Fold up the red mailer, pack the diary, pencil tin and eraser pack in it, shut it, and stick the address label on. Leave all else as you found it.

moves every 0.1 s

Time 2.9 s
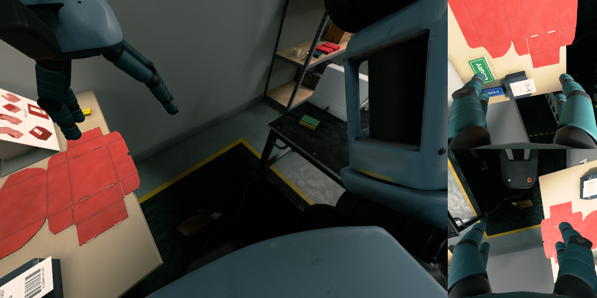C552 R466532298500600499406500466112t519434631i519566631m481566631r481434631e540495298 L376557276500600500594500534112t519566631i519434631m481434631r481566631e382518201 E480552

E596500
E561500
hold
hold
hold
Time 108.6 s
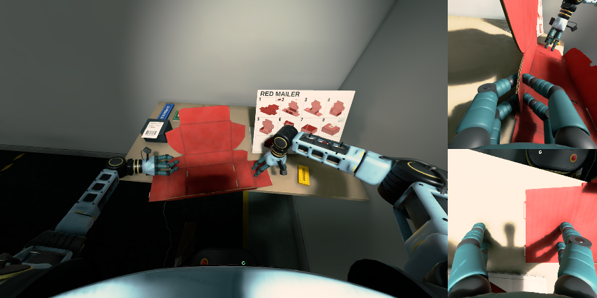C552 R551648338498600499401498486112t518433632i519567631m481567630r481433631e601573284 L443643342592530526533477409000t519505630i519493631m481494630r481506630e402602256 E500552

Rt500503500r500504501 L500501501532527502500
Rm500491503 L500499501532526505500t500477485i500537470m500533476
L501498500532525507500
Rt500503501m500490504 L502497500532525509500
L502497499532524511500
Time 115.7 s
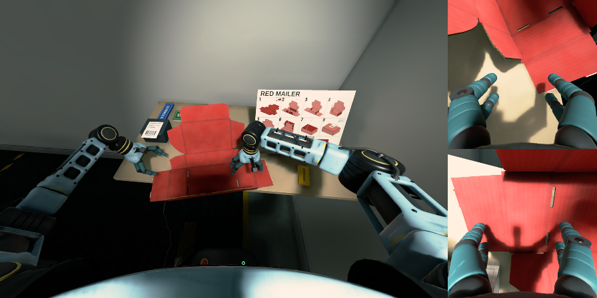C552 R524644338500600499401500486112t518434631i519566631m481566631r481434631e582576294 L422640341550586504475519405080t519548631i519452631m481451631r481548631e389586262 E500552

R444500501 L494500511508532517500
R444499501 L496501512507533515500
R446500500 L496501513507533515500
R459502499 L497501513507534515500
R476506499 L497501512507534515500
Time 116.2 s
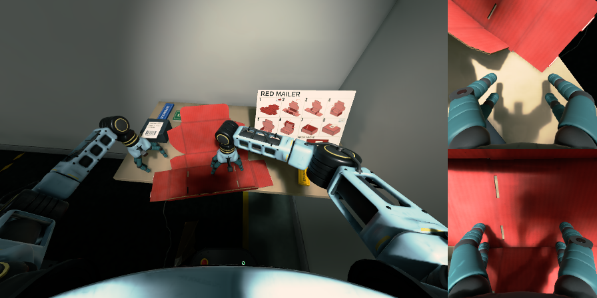C552 R500644339501600499401500486112t518434631i519566631m481566631r481434631e564576298 L419641345527596497429518432080t519548631i519452631m481451631r481548631e393584271 E500552

R490509499 L498501512507534515500
R498510499 L498501512507534515500
R500510499 L498501513507534515500
R501510499 L496501512507533515500
R501508499 L497500509505525511500
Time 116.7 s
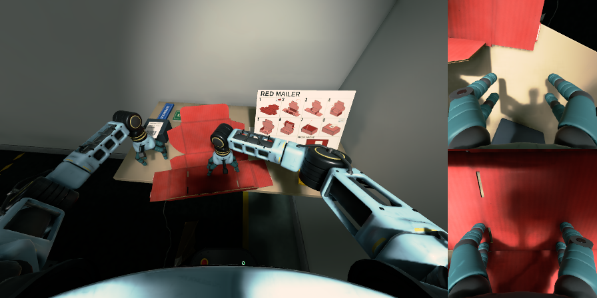C552 R497648339500600499401500486112t518434631i519566631m481566631r481433631e560578298 L417642351506600498404505473080t519548631i519452631m481451631r481548631e397582277 E500552

Rr500501500 L499500505503515507500
Rt501501500
Rr500502500
Rt501501501
Ri500499501
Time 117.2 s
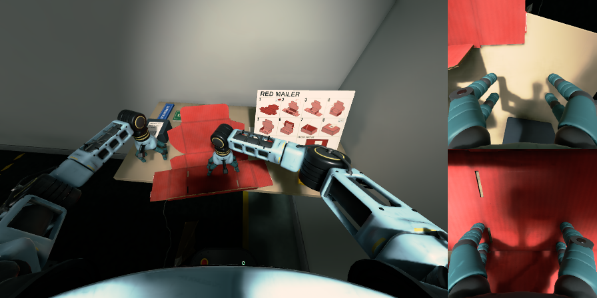C552 R497648339500600500401500486112t519433631i519567631m481566631r481433630e560578299 L416642353500600500401500486080t519548631i519452631m481451631r481548631e397581279 E500552

Rm500500501r500503501 L501500500502500499500
Rt500502501 L502501501506500496500
L502502502510500492500
L503503503513500490500
R501507499 L506502503512500490500
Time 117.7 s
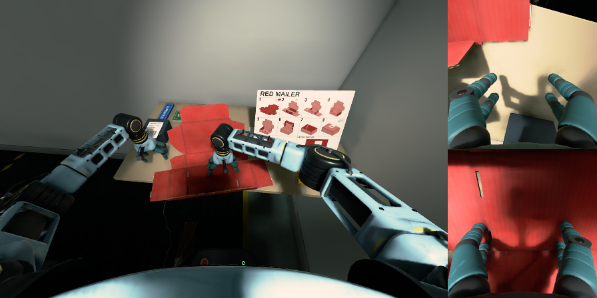C552 R497648340500600500401500486112t519433631i519567631m481566631r481433630e560578299 L417642354507599510401509487080t519548631i519452631m481451631r481548631e395582275 E500552

Ri500498500r500503502 L514502504509501493500
L523501504
L529502502
Rr500504502 L529503492
Rt500503501 L522503474
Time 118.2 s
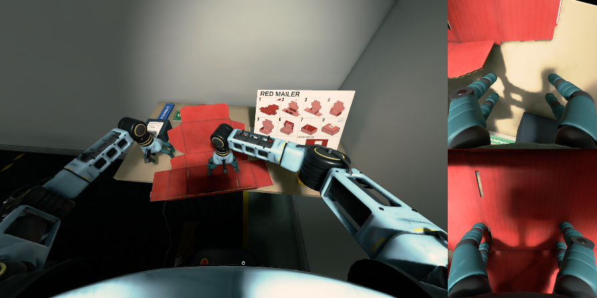C552 R497648340500600500401500486112t519433631i519566631m481566631r481433631e560578299 L426643354512598516402514488080t519548631i519452631m481451631r481548631e395584273 E500552

Rt500503500i500498501m500500499 L517503458
L515502448e475495468
L520502447e478493471
Rm500499500 L530501453499500500500
Rt500502501r500505501 L541501464498500501500
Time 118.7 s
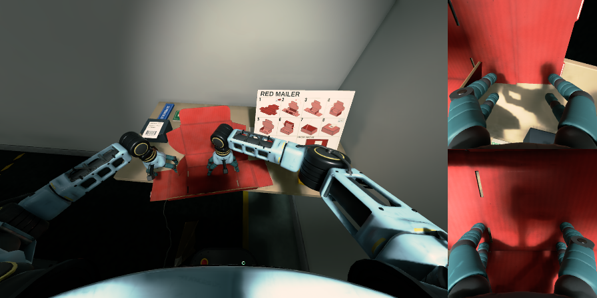C552 R498648340500600500401500486112t519434630i519567630m481566630r481433631e560578299 L434644336511598517402514488080t519548631i519452631m481451631r481548631e387583263 E500552

Rt500502502i500497502 L551500479498499503500
Rm500499501 L556501494498499506500
Rt500503502r500505502 L556502510499499507500
L549504518499500506500
L533503516500500504500m500497500
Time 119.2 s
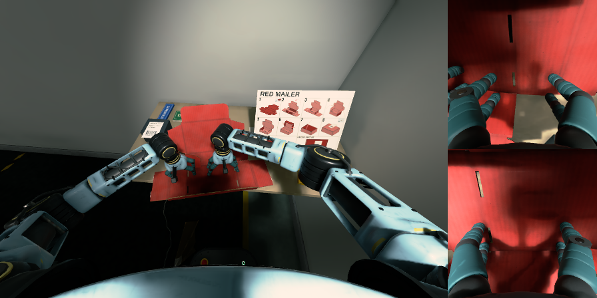C552 R497648340500600500401500486112t519434631i519567631m481566631r481434631e560578299 L454645336504599515401506487080t519548631i519452631m481454631r481548631e398590271 E500552

Rt500503501r500505502 Lm500497500
Lm500497500
hold
hold
Ri500496501m500498501
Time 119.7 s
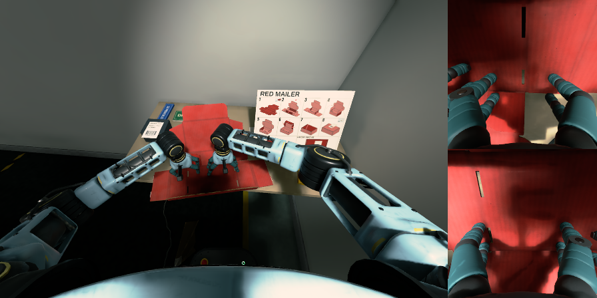C552 R497648340500600500401500486112t519434631i519567631m481567631r481434631e560578299 L456645337503599515401505487080t519548631i519452631m481452631r481548631e402591274 E500552

Rr500505502 Lm500497500
hold
hold
Ri500496502 L494499497
L478496487500500498500
L460494479500500495500m500499500
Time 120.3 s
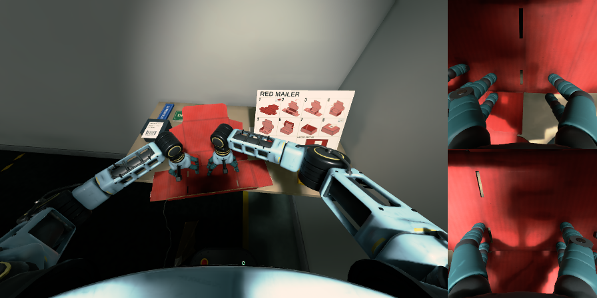C552 R497648340500600500401500486112t519434631i519567631m481567631r481434631e560578299 L454645336504599515401506487080t519548631i519452631m481450631r481548631e399591272 E500552

Ri500495502 L446495477500501494500
Rt500503500 L440497476500501494500m500501500
Rm500497501 L442497471500501495500m500502500
L447496463
Rt500503501 L453494455
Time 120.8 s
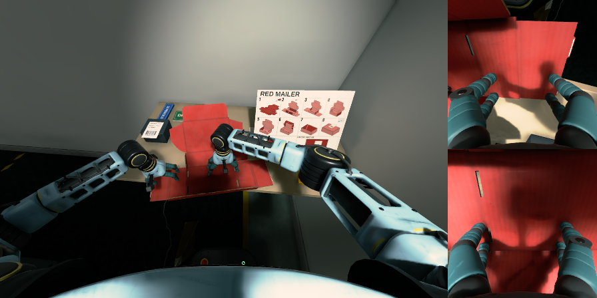C552 R497648340500600500401500486112t519434630i519567631m481566631r481434631e560578299 L433643325511598516402513488080t519548631i519452631m481451631r481548631e382579255 E500552

L463494450499500500500
Rt500503502 L479495447496500502500
Rr500506502 L494497446493500503500
Ri500495501 L504498446491500504500
Rr500506503 L508499446490500505500
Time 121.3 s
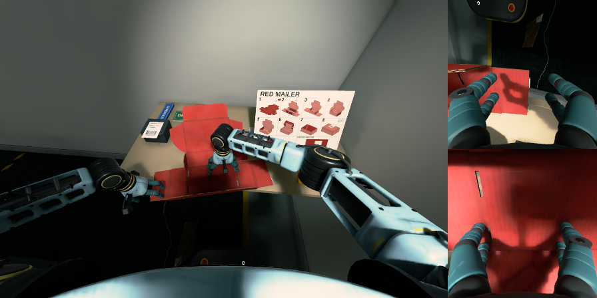C551 R497648340500600500401500486112t519434631i519566631m481566631r481434631e560578299 L424642305509599512401511487080t519548631i519452631m481451631r481548631e373560244 E500552

L509500446489500505500
Ri500495502 L512500452490499505500
Rr500507502 L518501468
L525501486
Rt500504502 L529502501
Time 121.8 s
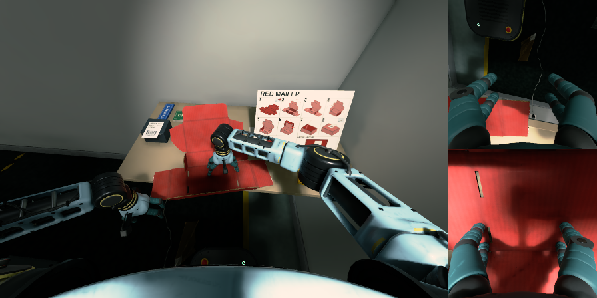C551 R497648340500600500401500486112t519434631i519566631m481566631r481434631e560578299 L430642289504600501401504485080t519548631i519452631m481451631r481548631e372559243 E500552

L526502514
L516503529
L507503542
L504503550
Rt500504501 L509502551
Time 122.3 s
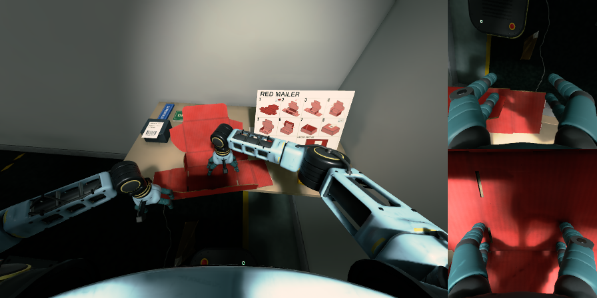C551 R497648340500600500401500486112t519434631i519566631m481566631r481434631e560578299 L436643300504600500401504485080t519548631i519452631m481452631r481548631e378575249 E500552

L521500546
L533500538
Ri500495503m500498502 L544500528
L550502517
L553505506
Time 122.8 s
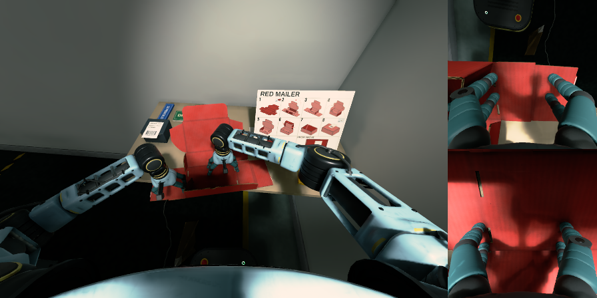C552 R498648340500600500401500486112t519434631i519566631m481566632r481434631e560578299 L447643314504600500401504485079t519548631i519453631m481452631r481548631e390588262 E500552

Ri500494502 L549507498
L533506495i500497499
L518503497
Rm500497500 L506501498i500497500
hold
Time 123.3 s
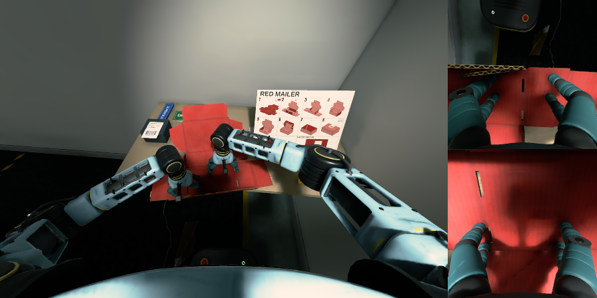C552 R497648340500600500401500486112t519434631i519566631m481566632r481434631e560578299 L460645314503600501401503485079t519548631i519452631m481452631r481548631e398594266 E500552

hold
Li500498500
hold
Rm500497501
hold
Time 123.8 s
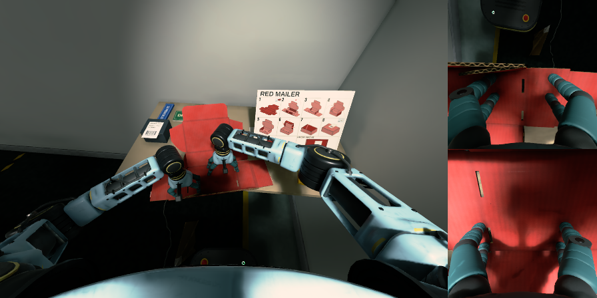C552 R497648340500600500401500486112t519434631i519566631m481566631r481434631e560578299 L460645313504600501401504485080t519548631i519452631m481452631r481548631e398594266 E500552

Rt500503501 L492499501
L473495504
L452492505
Ri500493502 L437492501
L438494497
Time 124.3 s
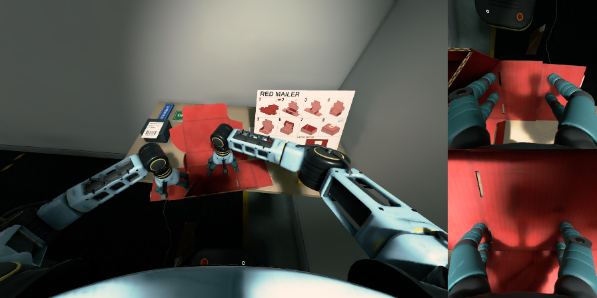C552 R497648340500600500401500486112t519434631i519566631m481566631r481434631e560578299 L445643314504600501401504485081t519548631i519450631m481452631r481548631e390589262 E500552

Rt500503502 L457496496i500501500
hold
Ri500494502r500507503
Li500501500
Rm500497502
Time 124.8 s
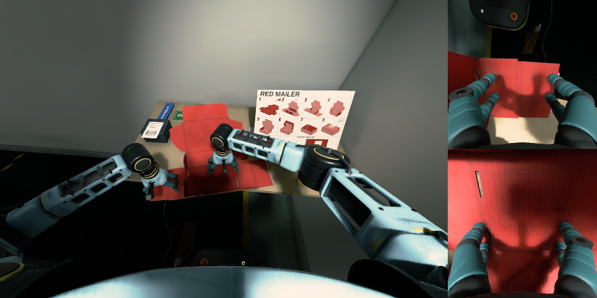C552 R497648340500600500401500486112t519434631i519566631m481566631r481434631e560578299 L437643313504600501401504485081t519548631i519451631m481452631r481548631e384583257 E500552

L500500499
Rt500504501
L500499500t500496500i500504500m500504500r500497500
Rm500497501 L500489502500500501500t500488500i500512500m500512500r500488500
L500475505500500502500t500488500i500512500m500512500
L504460509500500503500t500488500i500512500m500512500r500488500
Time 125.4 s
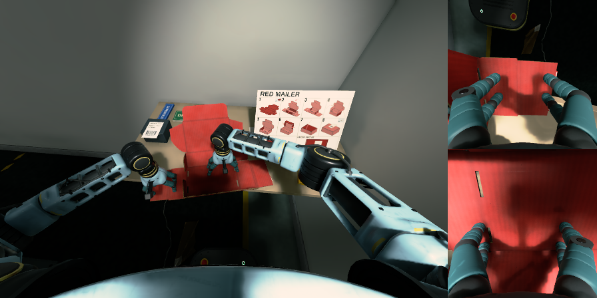C552 R497648340500600500401500486112t519434631i519566631m481566631r481434631e560578299 L437640314503600501401503485062t519538631i519460631m481461631r481540631e384582257 E500552

Rr500507502 L510451514499500503500t500488500i500512500m500512500r500488500
L524457519t500490500i500512500m500511500r500488500
L539470524499500502500t500495499i500508499m500508499r500492499
L547491526t500498500i500502500m500502500r500497500
Ri500495502 L548509527t500494499i500508498m500508498r500492498
